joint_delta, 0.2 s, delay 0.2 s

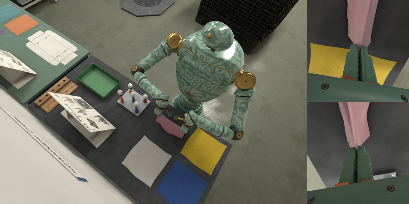R joints 64 28 -76 111 105 -121 28, 390 -91 118, -1 0 -100, 100 2 -1, 2. L joints 52 29 -63 115 106 -134 32, 387 114 116, 1 0 -100, -100 -1 -1, 2. Torso joints 367. Base. Camera 847 139 1227, -40 -26 -88, -60 80 4

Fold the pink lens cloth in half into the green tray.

R574491507472590472507498 L586497499478605466532498
